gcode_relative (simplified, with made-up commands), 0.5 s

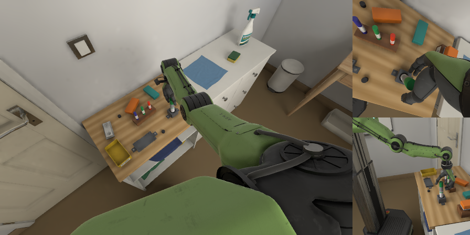R 592 -169 126, -55 -13 -82, 81 16 -57, 58, tips 15 11 124, 24 83 126, 7 83 125, -10 40 66. Camera 113 -23 814, 47 -17 -87, -34 -94 0

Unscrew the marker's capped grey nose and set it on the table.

G91 G1 X0.0 Y-2.2 Z0.4 A1.0 B-0.1 C-62.8 S57.7
